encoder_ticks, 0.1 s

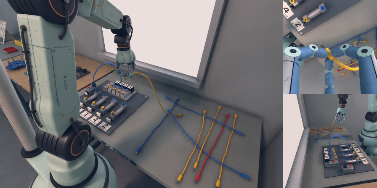R joints -13 2 109 -6 62 75, 395 74 296, 3 -6 -100, 52 -85 7, 11, tips 0 -14 130, 12 5 132, -13 5 132. Torso joints 303. Base. Camera -120 -369 693, 65 46 -60, 57 -82 -1
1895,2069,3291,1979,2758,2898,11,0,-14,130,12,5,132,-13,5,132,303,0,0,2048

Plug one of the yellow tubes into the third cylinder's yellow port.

1770,2076,3315,1890,2744,3126,0,0,-13,131,-1,3,123,0,3,124,303,0,0,2048
